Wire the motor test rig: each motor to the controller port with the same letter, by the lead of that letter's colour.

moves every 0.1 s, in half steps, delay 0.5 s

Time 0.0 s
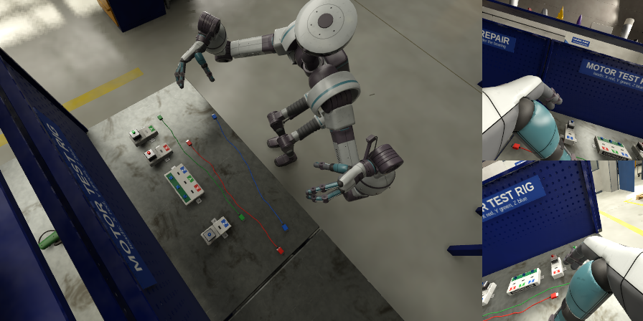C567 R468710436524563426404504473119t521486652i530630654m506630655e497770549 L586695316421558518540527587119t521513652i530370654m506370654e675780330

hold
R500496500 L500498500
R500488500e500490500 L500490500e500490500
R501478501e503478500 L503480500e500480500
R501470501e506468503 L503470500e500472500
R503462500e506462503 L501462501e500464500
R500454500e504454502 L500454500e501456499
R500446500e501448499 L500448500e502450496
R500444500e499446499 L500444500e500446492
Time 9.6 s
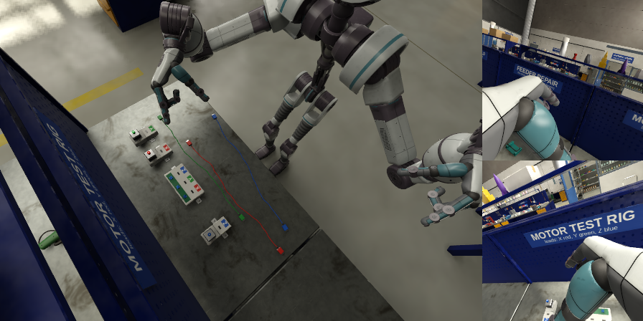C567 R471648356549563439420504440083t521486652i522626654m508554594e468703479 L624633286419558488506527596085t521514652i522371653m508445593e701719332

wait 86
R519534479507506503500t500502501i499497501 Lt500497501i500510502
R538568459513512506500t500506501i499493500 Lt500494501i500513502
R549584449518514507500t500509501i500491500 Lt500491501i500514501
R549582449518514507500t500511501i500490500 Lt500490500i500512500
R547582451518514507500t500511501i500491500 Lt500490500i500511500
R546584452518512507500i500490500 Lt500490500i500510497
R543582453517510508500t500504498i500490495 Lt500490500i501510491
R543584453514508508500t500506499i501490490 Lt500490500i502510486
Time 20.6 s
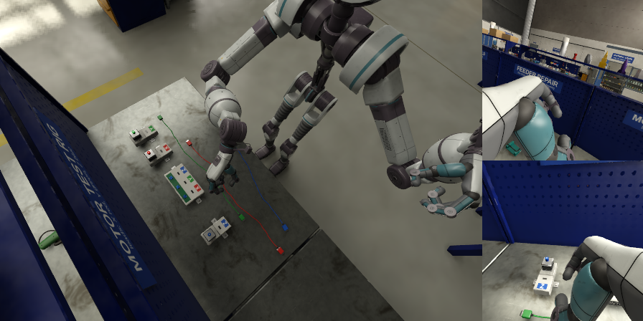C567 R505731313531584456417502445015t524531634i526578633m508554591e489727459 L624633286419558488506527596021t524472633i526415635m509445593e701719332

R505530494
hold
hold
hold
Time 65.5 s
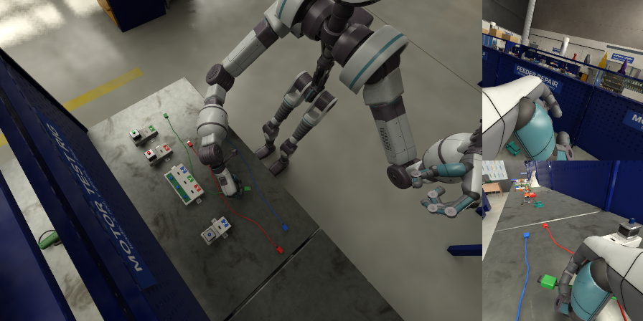C567 R524772323554584503505500400000t525547633i528563636m509556578e495734461 L624633286419558488506527596017t524468633i526415635m509445593e701719332

Rt499489501i498516499m500499508
Rt499485501i498520500m500499511
Rt499484501i497519501
Rt500492501i499509500m500500506
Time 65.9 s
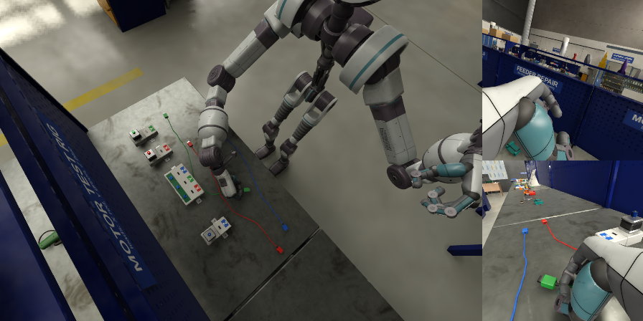C567 R523775323554584503505500400000t525547633i528563636m509556578e496735461 L624633286419558488506527596017t524468633i526415635m509445593e701719332

Rt500497500i500502500
Ri500499500
hold
R502500501
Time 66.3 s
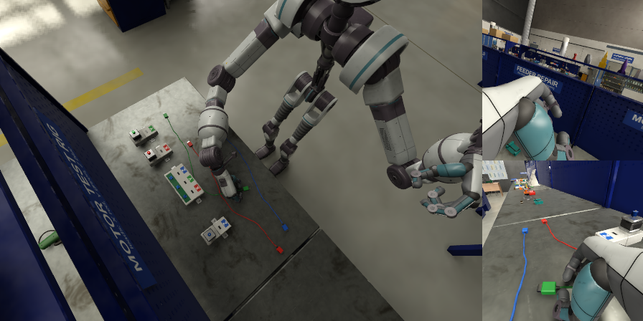C567 R523775323554584503505500400011t524536633i526580635m509554589e496736461 L624633286419558488506527596017t524468633i526415635m509445593e701719332

R502502501t500501500
R502508501
R500510500
hold
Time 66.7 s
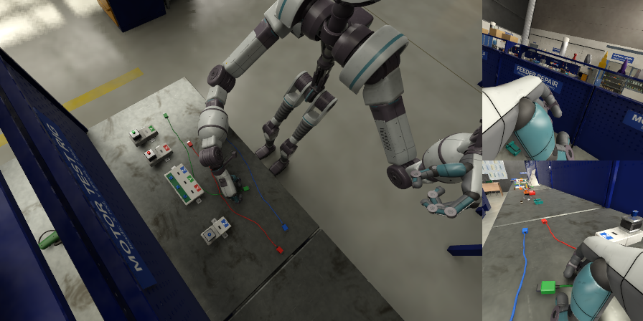C567 R523775323554584503505500400018t524531634i525585635m509555593e496735461 L624633286419558488506527596017t524468633i526415635m509445593e701719332

hold
R503508500t499500500
Ri500500501
R503504500t498500500
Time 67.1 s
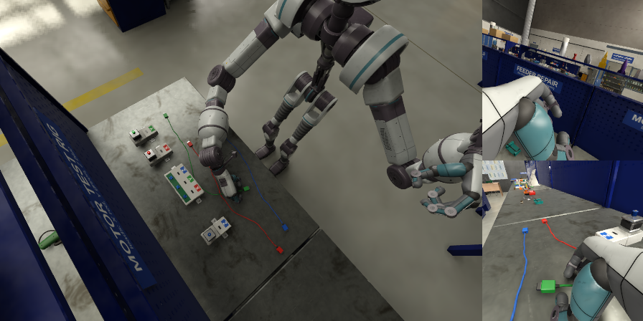C567 R524775323554584502505500400018t525532633i525585635m509555593e496736461 L624633286419558488506527596017t524468633i526415635m509445593e701719332

R503498500
R503496500500494500500
R504496498500480500500
R505498497500470500500t501500501
R505500497500466500500t501500500
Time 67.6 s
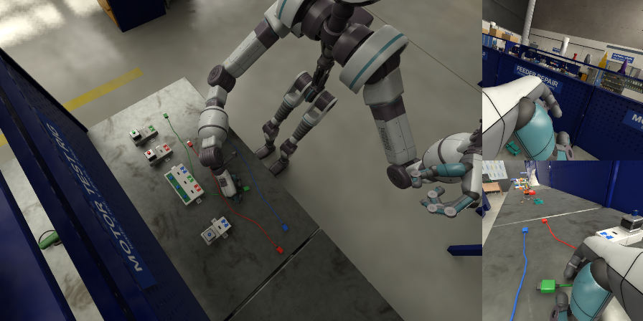C567 R524775323554584503505500400018t525531633i525584635m509555593e496736461 L624633286419558488506527596017t524468633i526415635m509445593e701719332

R504502498500474500500
R504508498
R500510500
R499508502
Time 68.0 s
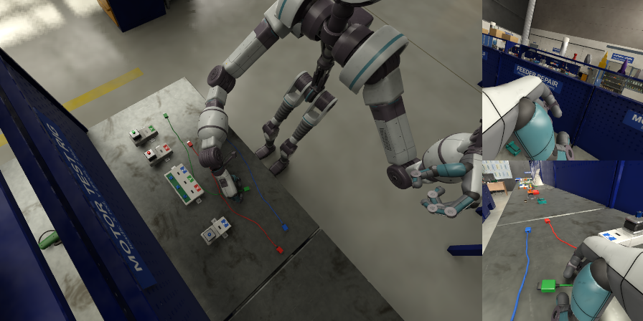C567 R524775324554584508514500401018t523532633i525585636m509555593e496734457 L624633286419558488506527596017t524468633i526415635m509445593e701719332

hold
Rt499500501
hold
R499498502
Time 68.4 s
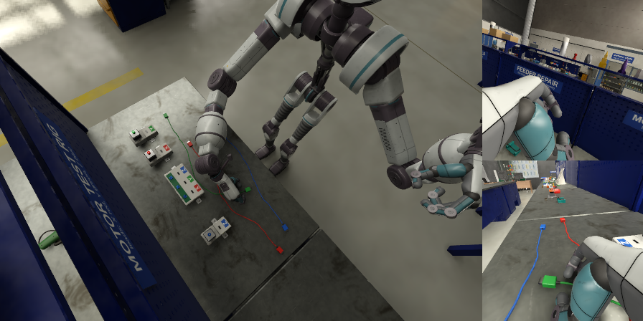C567 R525775323552584515529500404017t524532633i526584635m509555593e497732452 L624633285419558488506527596017t524468633i526415635m509445593e701719332

R499480502i499501500
R504472498500498500500
R512480494500492500500
R517502495501490498500
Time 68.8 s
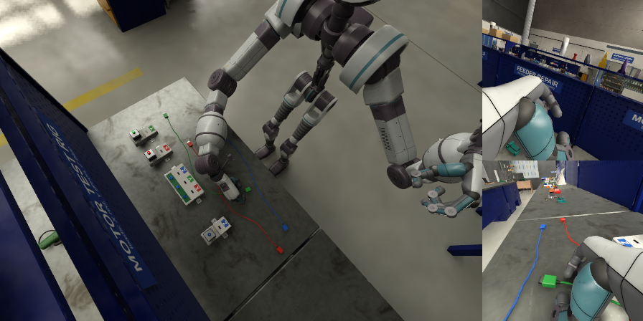C567 R525775323552584515529500404017t525532633i526584635m509555593e497732452 L624633286419558488506527596017t524468633i526415635m509445593e701719332

R511518496i500499500
R501524498e503500497
R499522502
R499514502
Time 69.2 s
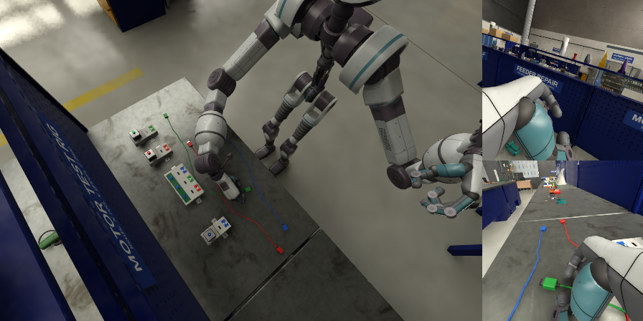C567 R525772323552584516529500404017t524532634i525585635m509555593e496731452 L624633286419558488506527596017t524468633i526415635m509445593e701719332

hold
hold
hold
R500508500
